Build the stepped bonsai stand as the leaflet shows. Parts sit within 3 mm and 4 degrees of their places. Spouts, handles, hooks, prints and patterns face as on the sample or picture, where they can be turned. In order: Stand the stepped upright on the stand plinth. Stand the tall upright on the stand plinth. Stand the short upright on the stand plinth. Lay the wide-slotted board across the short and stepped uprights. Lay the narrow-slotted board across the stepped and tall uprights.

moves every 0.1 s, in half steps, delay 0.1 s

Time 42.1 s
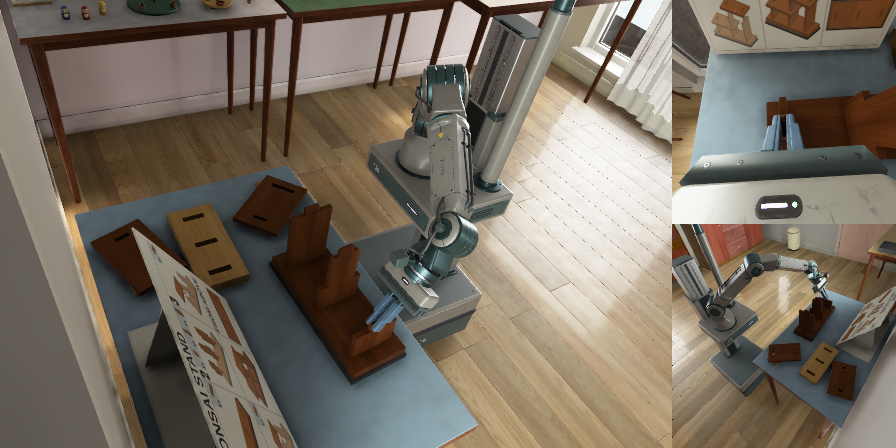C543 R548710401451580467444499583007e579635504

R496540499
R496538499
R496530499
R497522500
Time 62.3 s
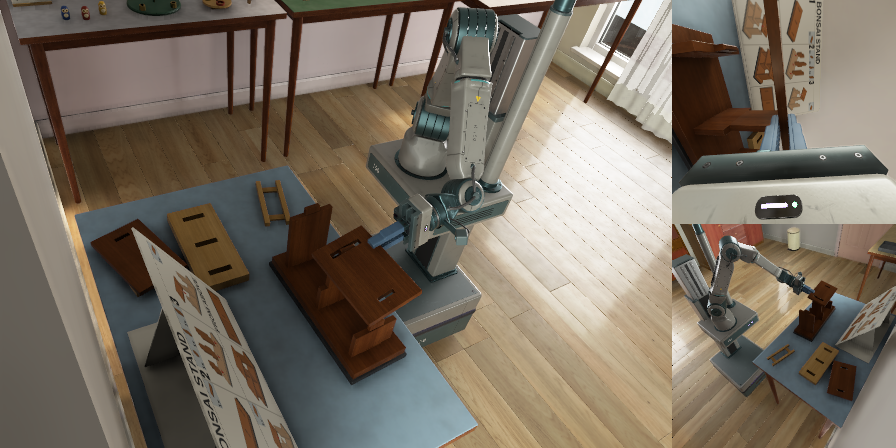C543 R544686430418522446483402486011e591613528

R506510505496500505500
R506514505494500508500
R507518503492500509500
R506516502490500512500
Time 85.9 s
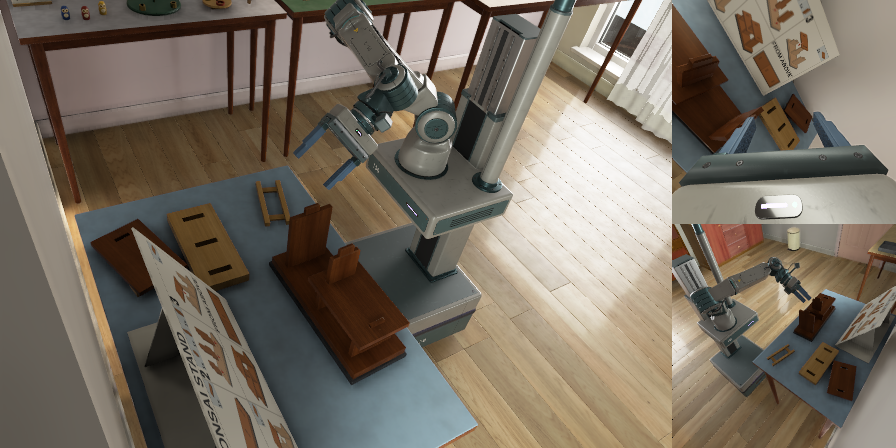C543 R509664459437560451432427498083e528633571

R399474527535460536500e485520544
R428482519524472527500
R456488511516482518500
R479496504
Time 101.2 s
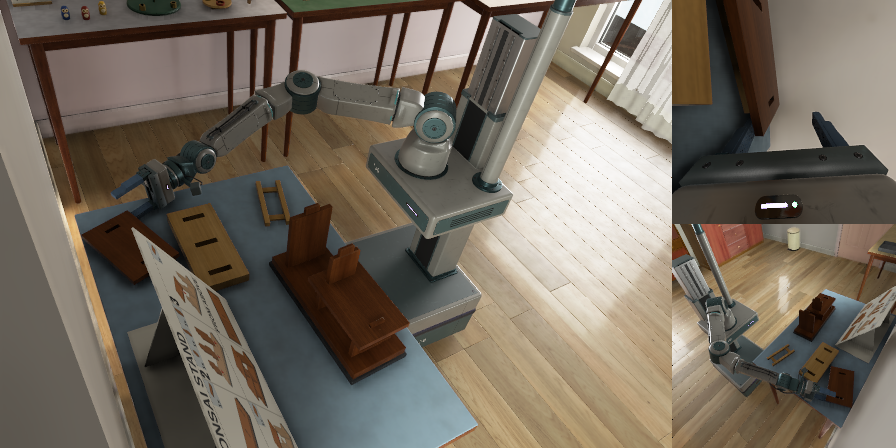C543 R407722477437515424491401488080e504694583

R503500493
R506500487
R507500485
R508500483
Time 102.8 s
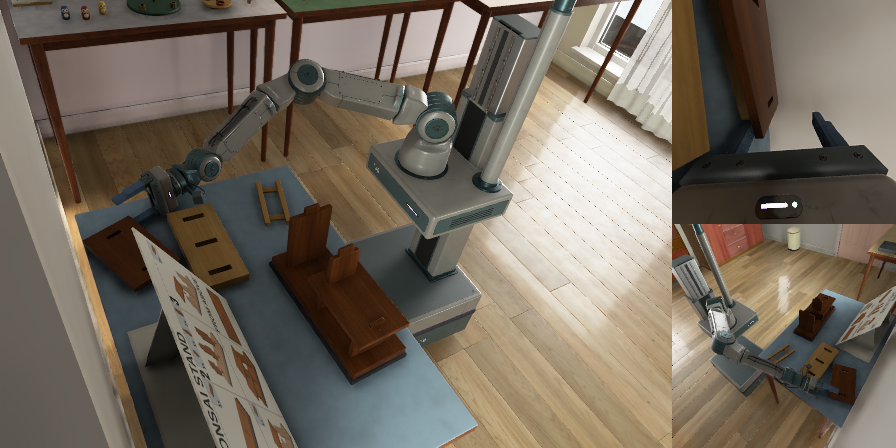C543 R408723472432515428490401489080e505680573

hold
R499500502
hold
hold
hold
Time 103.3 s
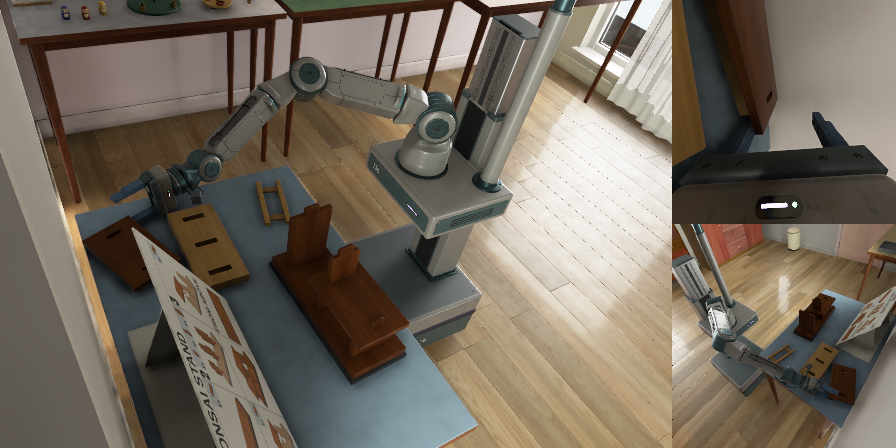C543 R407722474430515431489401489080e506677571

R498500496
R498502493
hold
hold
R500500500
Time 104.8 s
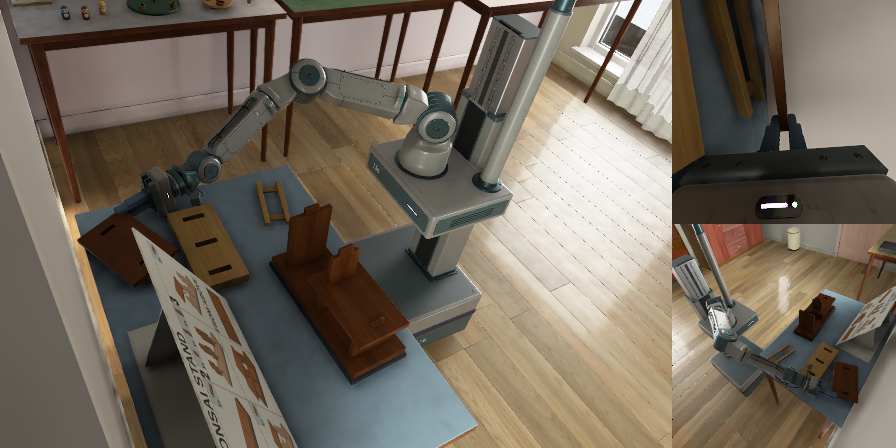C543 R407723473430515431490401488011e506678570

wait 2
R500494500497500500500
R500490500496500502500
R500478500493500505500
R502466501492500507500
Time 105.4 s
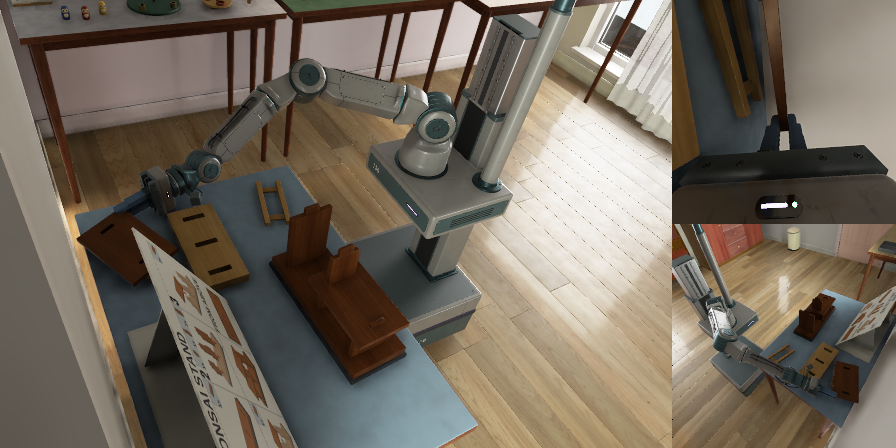C543 R407722473430514430491401489011e506678570

R502454501488500508500e500498513
R500452500487500510500e500502513
R500460500488500508500e500502510
R500470500492500507500e501500508
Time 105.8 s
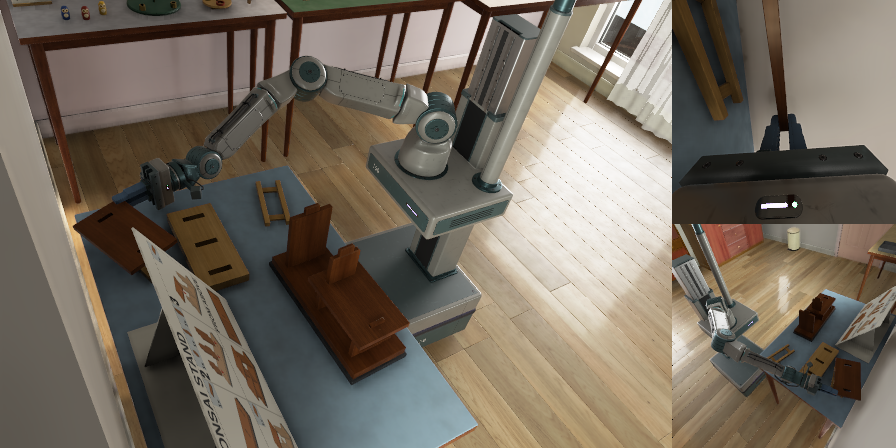C543 R407714473429505430497400496011e506677572

R502482501e497502503
R500494500e500502503
Re498502499
hold
hold
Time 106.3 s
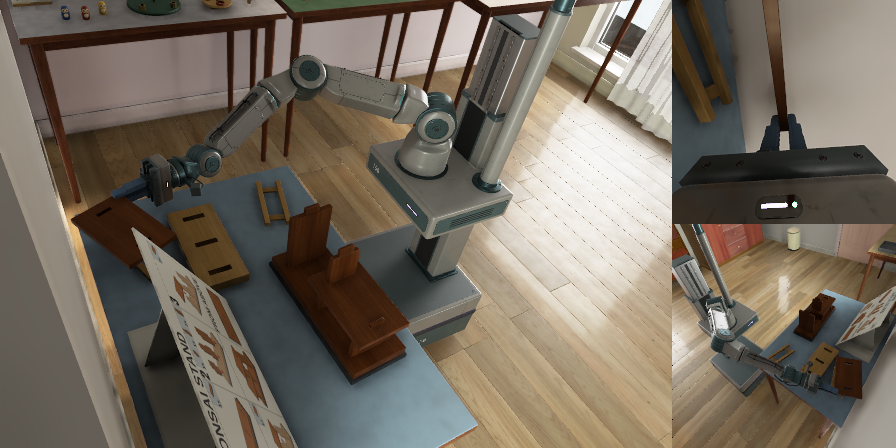C543 R407711473429502430499400498011e506677573

R510490500
R524476499497502500500
R547454496497504500500
R568438495497506500500
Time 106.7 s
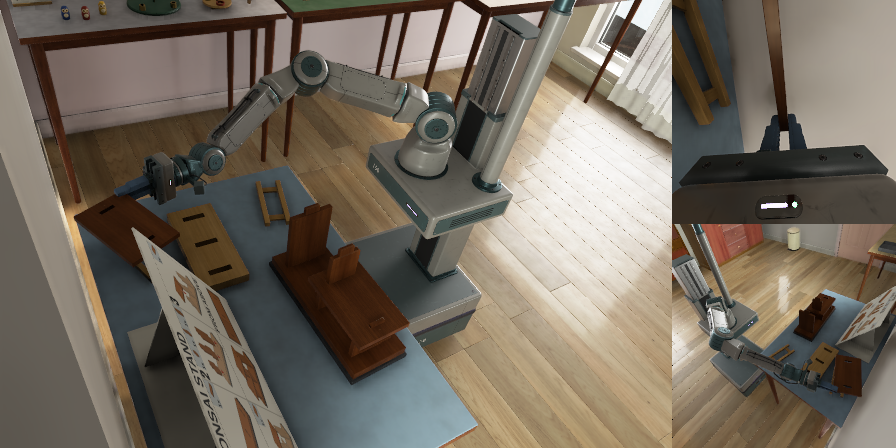C543 R410708473428501431499400499011e506674573

R589426495498506499500e542386503
R605422494498508499500e554380500
R614426492498510499500e563382494
R622432492499512502500e570390487
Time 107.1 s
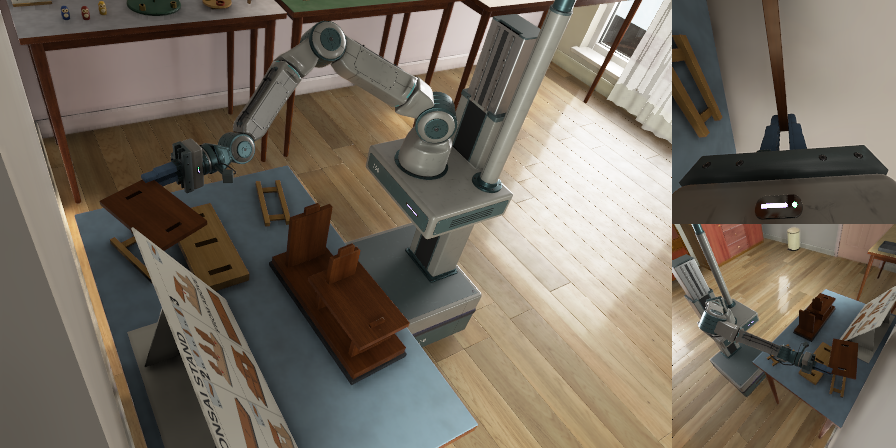C543 R428693472425501434499400499011e514653574

R624440492499512502500e572400484
R627446492497512500500e575410480
R630454491497512500500e576420476
R633460491497512500500e577428472
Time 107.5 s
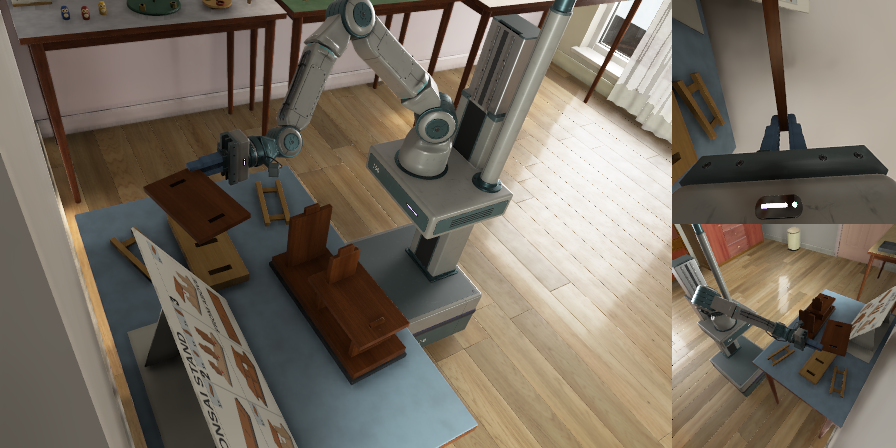C543 R452682470419501441499400499011e529632570

R636468491497512500500e575438470
R637474489497512500500e572448468
R638484491497514500500e566460466
R638488491497514500500e558468462
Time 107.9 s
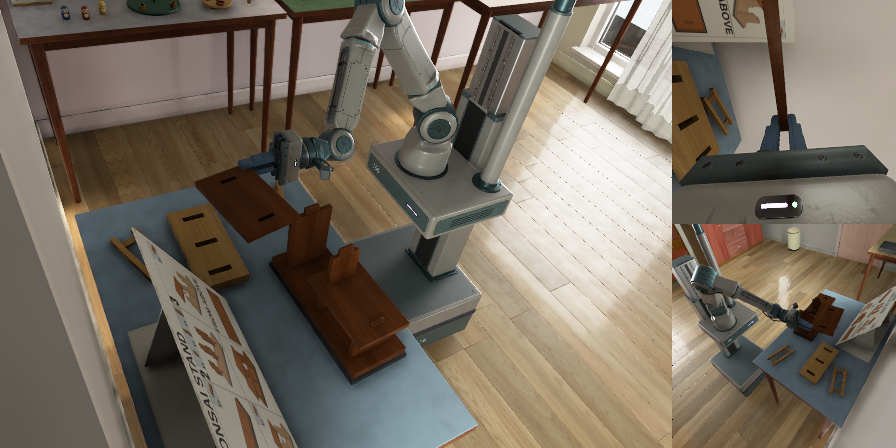C543 R479676469414500449500400500011e544619565

R638498491497512500500e547478458
R635504488497510500500e536488452
R624512489497510500500e524498450
R607514491497508500500e514506450
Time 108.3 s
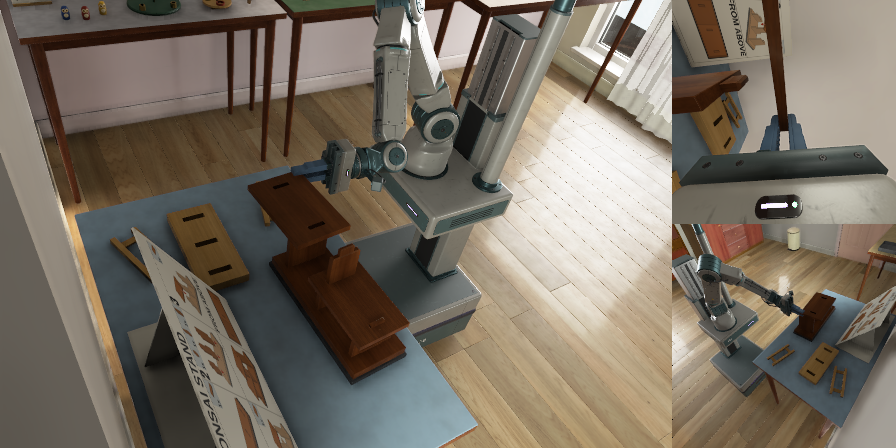C543 R506676468410500456500400500011e554614557

R577514493497506500500e506508461
R551510494e500508472
R524504496
hold
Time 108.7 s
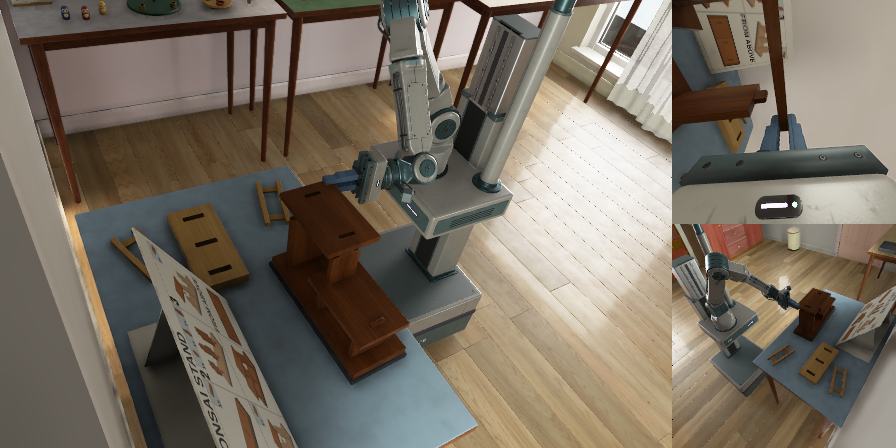C543 R520679467408500460500400500011e556615549

hold
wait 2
R500500500500500500500
R499502502503498500500
R497506503506496499500
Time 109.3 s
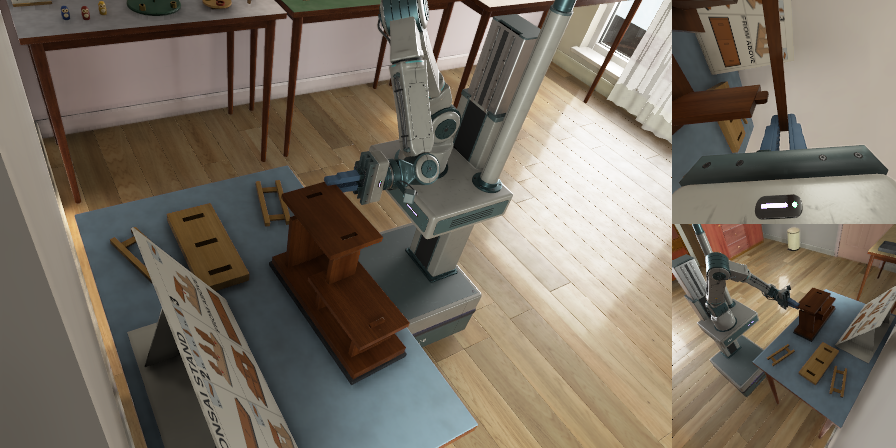C543 R520679466408500460500400499011e556615548

R496510505
R497514503503498500500
R499518502
R500516500
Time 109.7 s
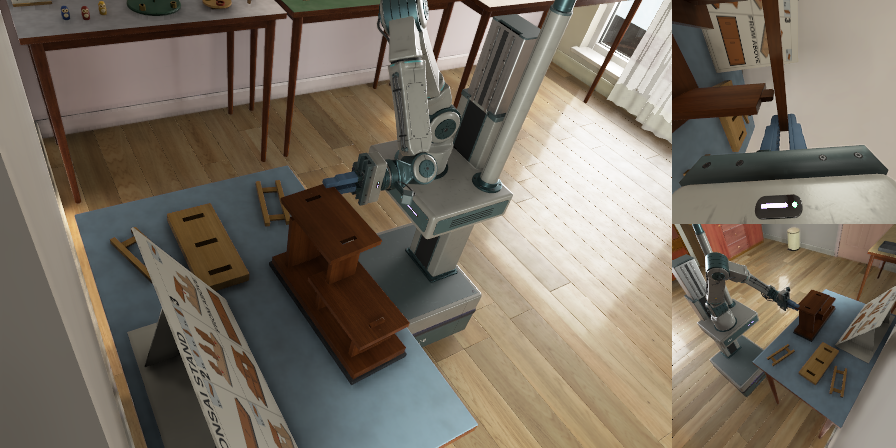C543 R520681467409502458500400496011e556615549

R500514500
R500510500
R500508500
R500508500
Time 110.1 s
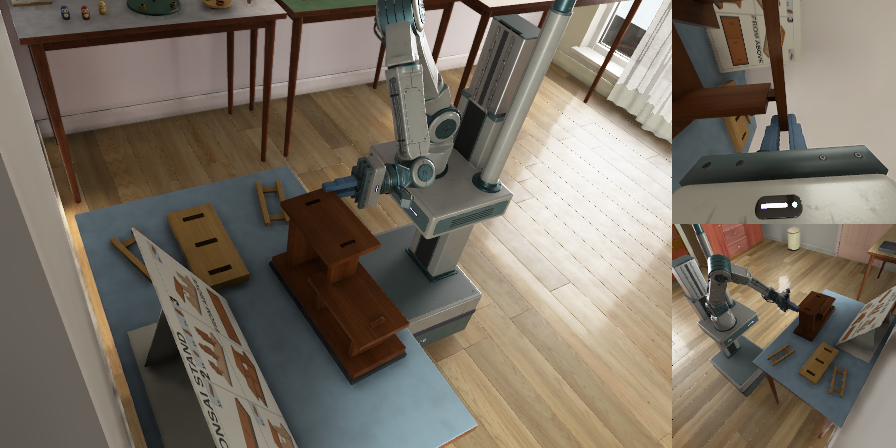C543 R520684467409501458500400497011e554617547

hold
hold
hold
hold
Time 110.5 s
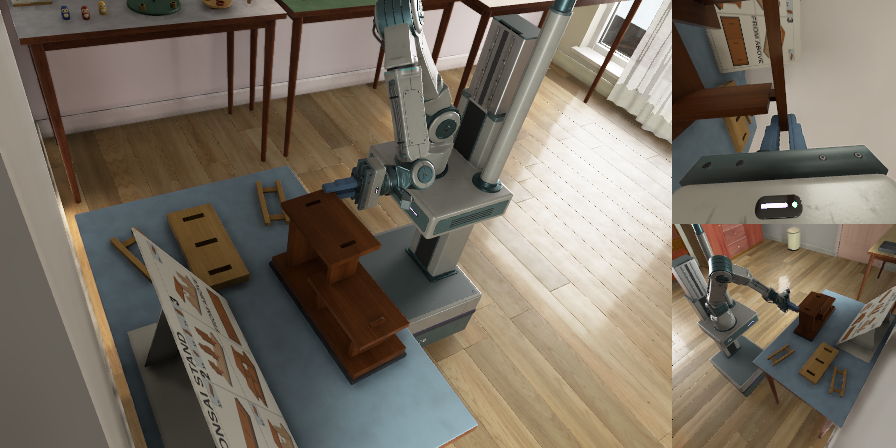C543 R520685467409501458500400497011e553617546

R500504500504500498540
R500504500503500500540
R499502502503500500540
R499500502502500501538
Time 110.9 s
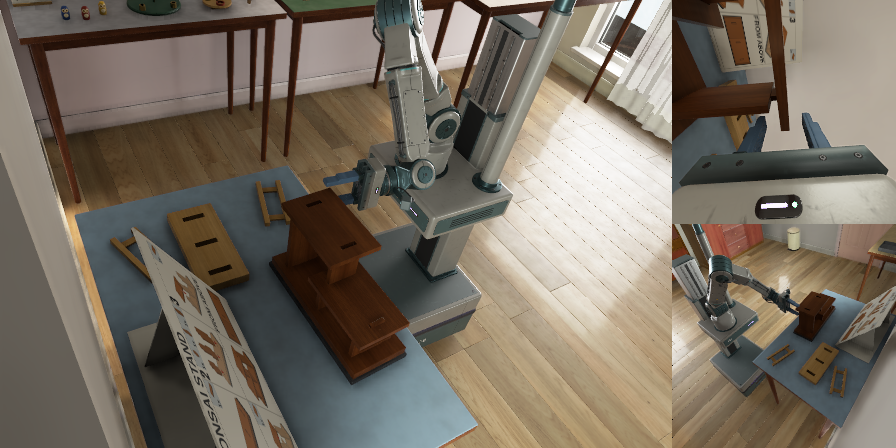C543 R520685467409502458500400496051e554617546

hold
hold
hold
R506498502
R512500504
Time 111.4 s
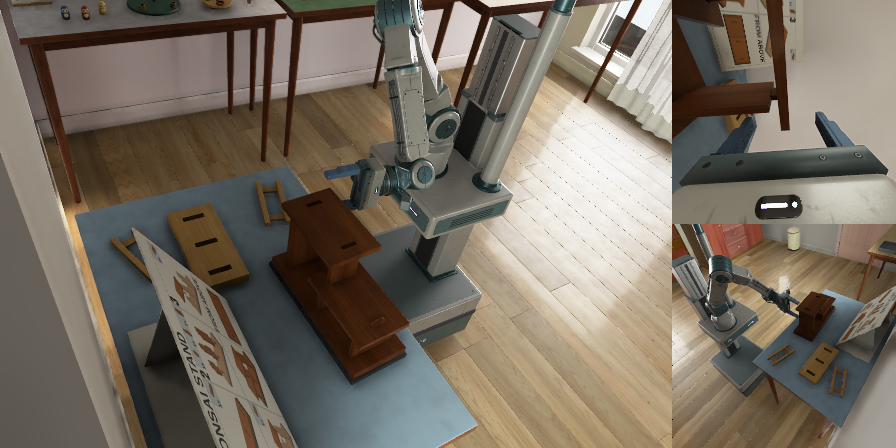C543 R520685467409502458500400495089e554617546

R522498510498500499500e505496504
R532498515497500495500e509492508
R533494516488500486500e518484519
R530488514480502474500e525476533
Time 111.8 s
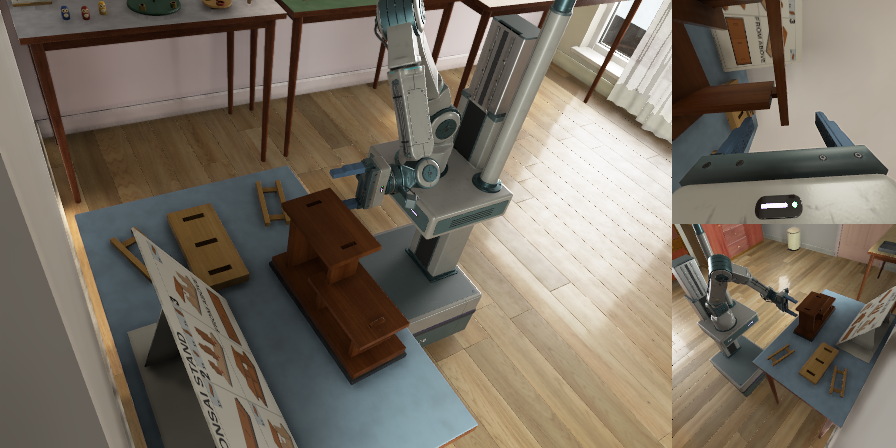C543 R524685469409503458499400496089e555617547

R518482509469504459500e530470552
R509474505460508447500e534466566
R502472501455512441500e532470572
R500472500454516440500e525478568
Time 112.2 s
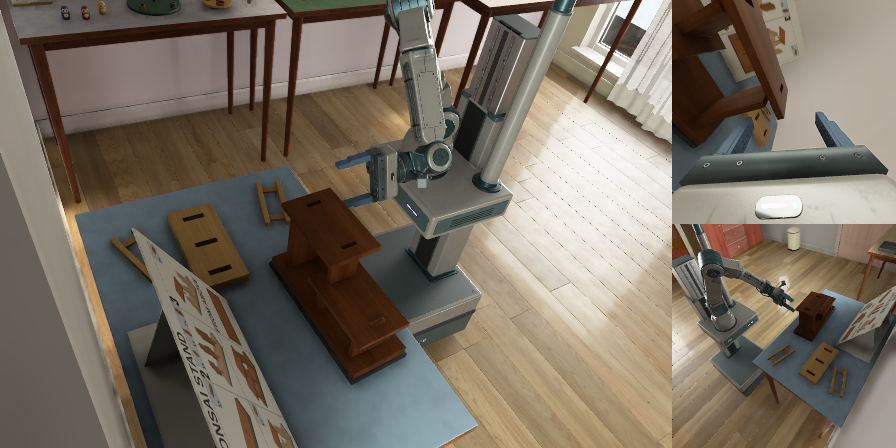C543 R528682471411517459474405517089e560611556

R500472500454520440500e510488562
R500472497454524440500e490498554
R499472492457526442500e472508539
R498478483461528443500e461516520
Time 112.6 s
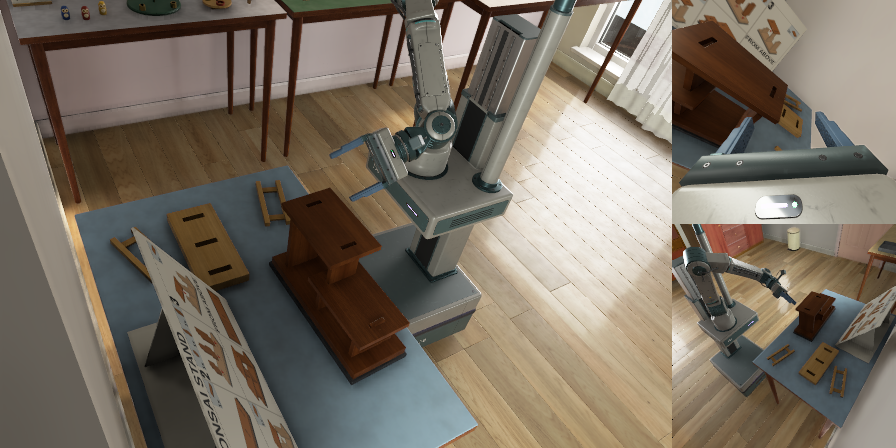C543 R528675471417540461444433550089e563608568

R497486462466526450500e457520493
R497494443471522453500e455526467
R493500425476520460500e453532447
R494504418479518462500
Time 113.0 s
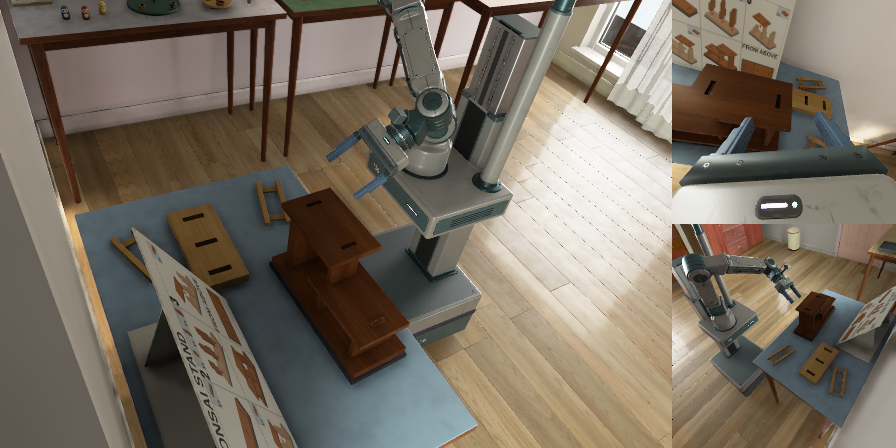C543 R528672464428559463438471573089e555612568

R495508419484516466500
R495506429485516470500
R496504451491512480500
R497502469494506488500
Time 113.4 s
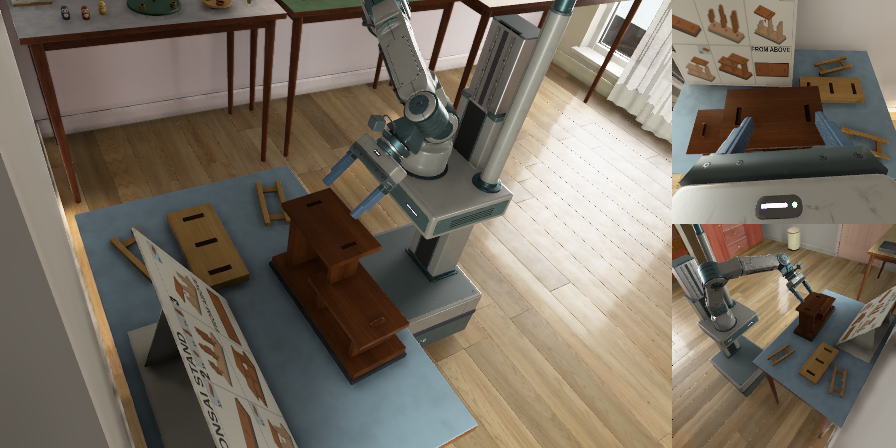C543 R526674448440571464444495583089e546619555

R500500487497502495500
hold
hold
hold
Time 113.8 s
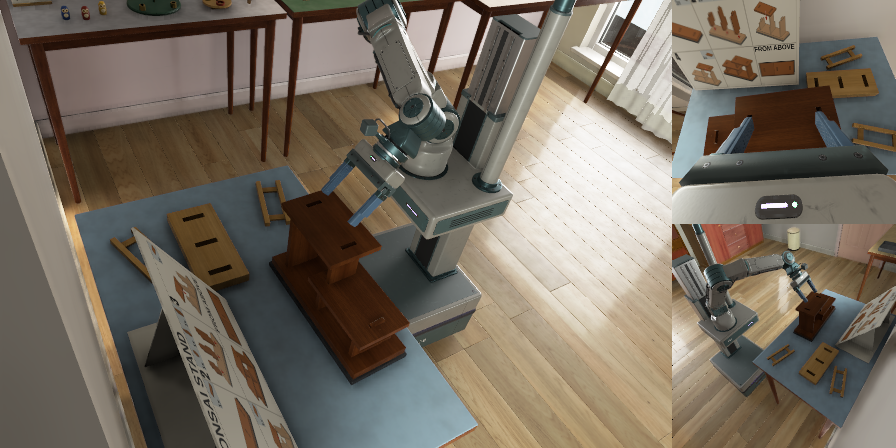C543 R526674444443573463446500584089e545621552

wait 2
R497504497
R493510497
R488520493503498500500
R485528490
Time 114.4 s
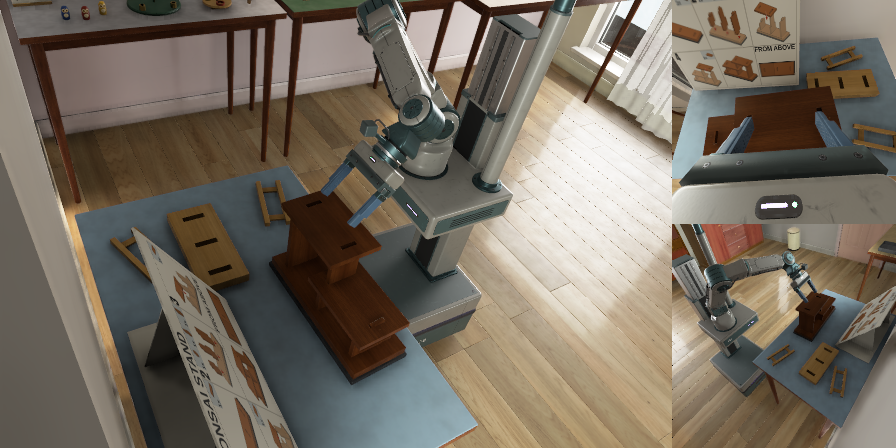C543 R525675444443573463446500584089e544622551

R483532489503496500500
R483534489
R489530494
R493530497
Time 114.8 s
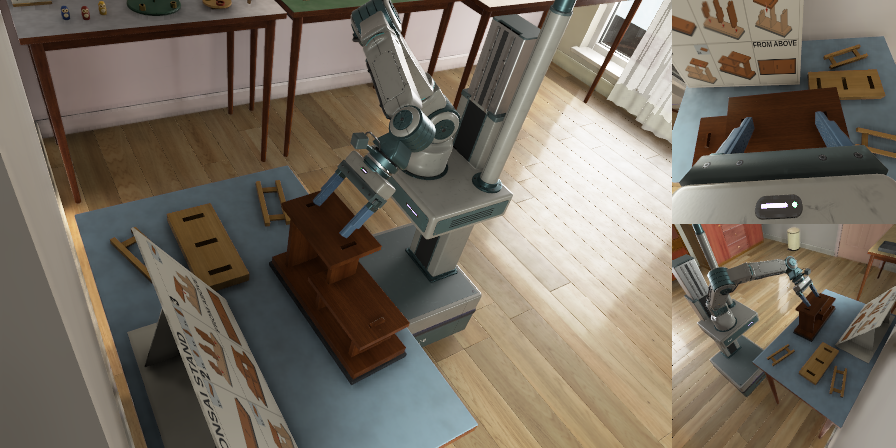C543 R522681442443574463445499583089e542625549

R496528499
R497526500e487512494
R497532500
R496536499
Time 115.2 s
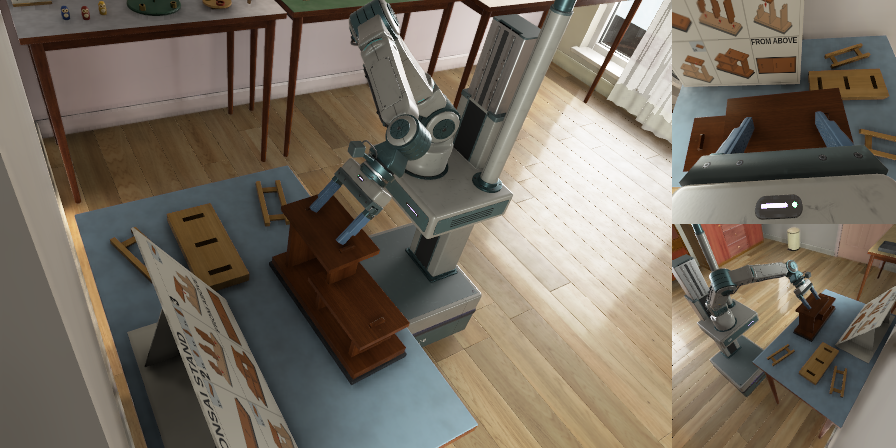C543 R522685442442573463445498583089e541626548

R494536501
R493538499
hold
hold
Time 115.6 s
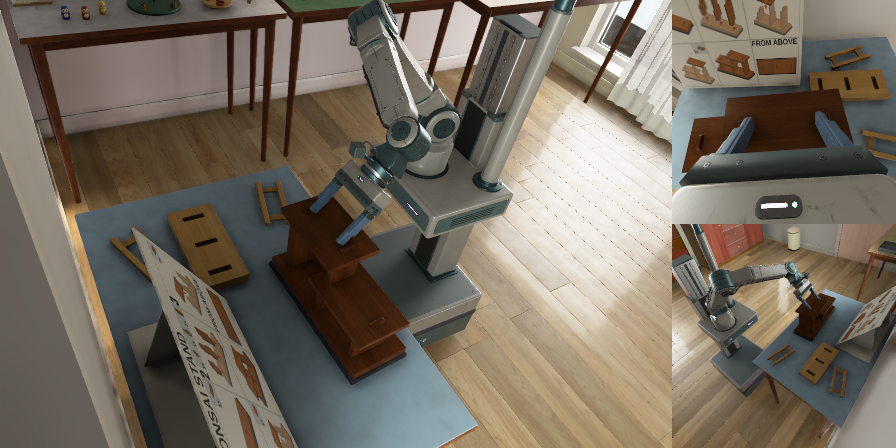C543 R522685442441572462444499583089e540626548

R494534498
R496530499
R496526499
R496522499
hold
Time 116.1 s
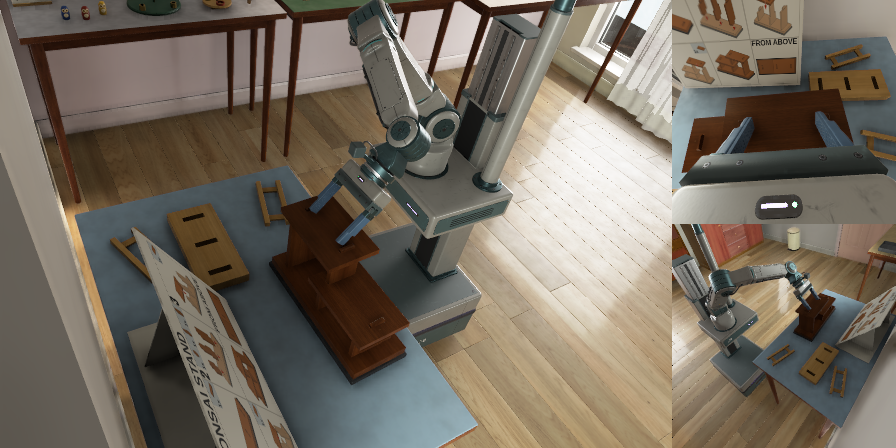C543 R522685442442572462444499583089e540626548

hold
hold
R496518499
R497512500
R499498502
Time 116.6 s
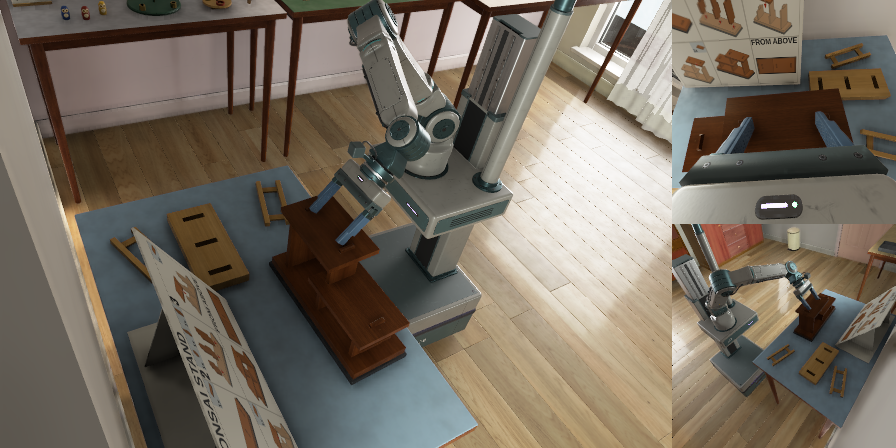C543 R522685442442572462444499583089e540626548

R503482503
R511456506
R518436512
R523422516e522476520
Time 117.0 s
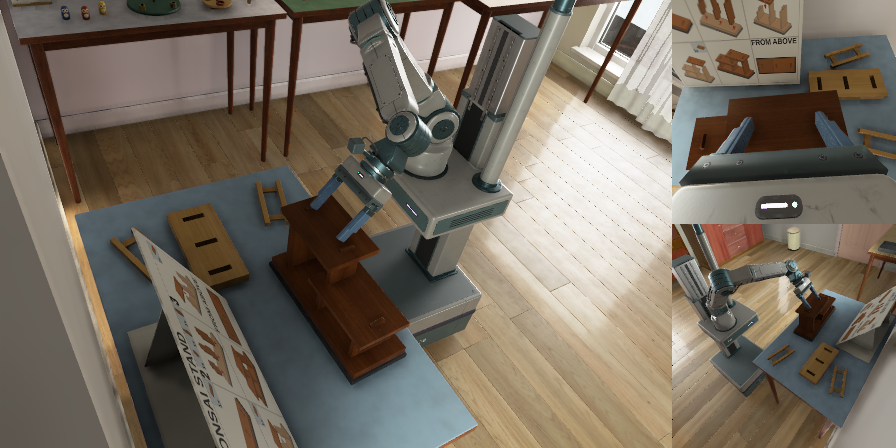C543 R522681442443574463444499583089e541625550

R525416517
R527416517
R525422517
R518442512
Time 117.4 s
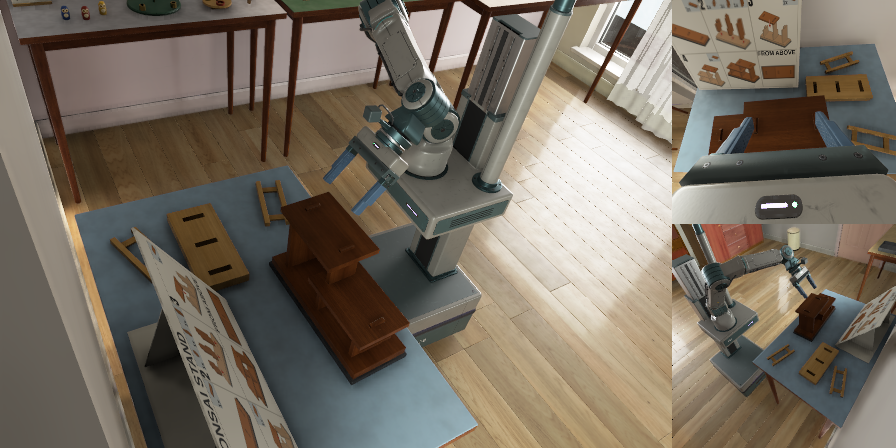C543 R527665445444574463444499583089e547619554

R509464508
R506486502
R502496501
hold
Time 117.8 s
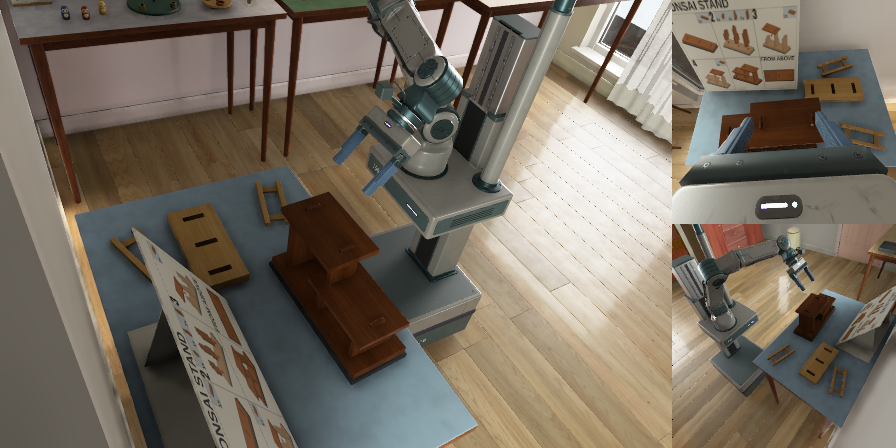C543 R530656447444574463444499583089e550617556

hold
hold
hold
hold
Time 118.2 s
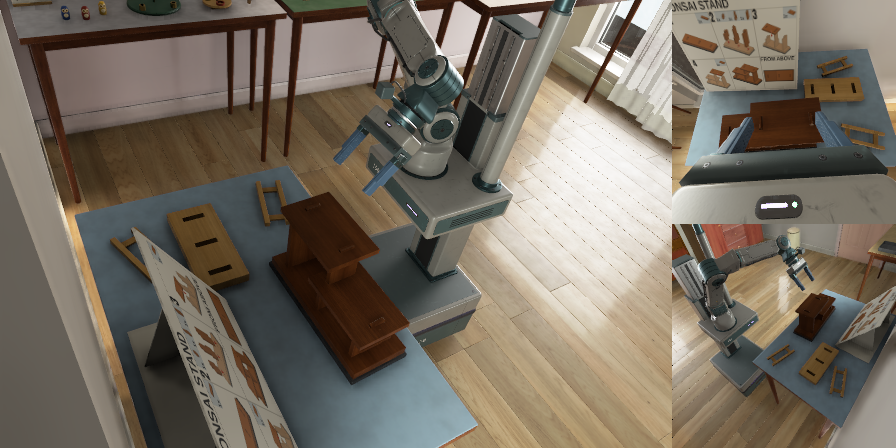C543 R530656447443574463444499583089e550617555

hold
hold
hold
hold
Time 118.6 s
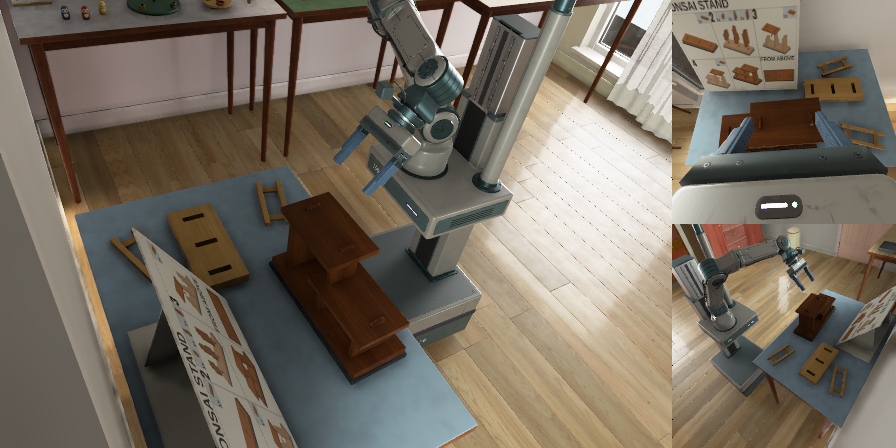C543 R530656447443574463444499583089e550617555

done
